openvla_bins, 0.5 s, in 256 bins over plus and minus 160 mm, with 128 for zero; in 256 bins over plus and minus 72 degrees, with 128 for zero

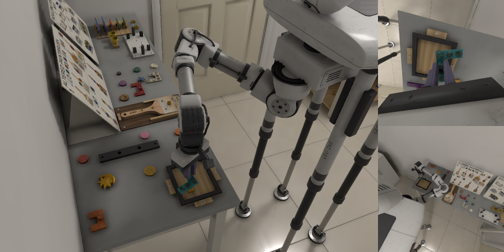R 2 144 1006, -2 71 70, -69 50 -53, 14. Base. Camera 904, 2 -71 -70

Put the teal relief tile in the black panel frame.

173 136 155 127 152 152 1 128 128 128
